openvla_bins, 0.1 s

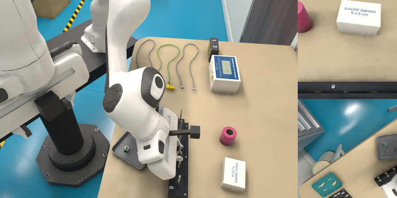R -194 33 478, 0 66 75, 67 -55 49, 80. L 88 155 731, 61 57 54, -11 75 -66, 17. Camera 725, 0 -66 -75

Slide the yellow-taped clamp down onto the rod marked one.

128 128 128 128 128 128 255 128 123 122 128 128 128 1
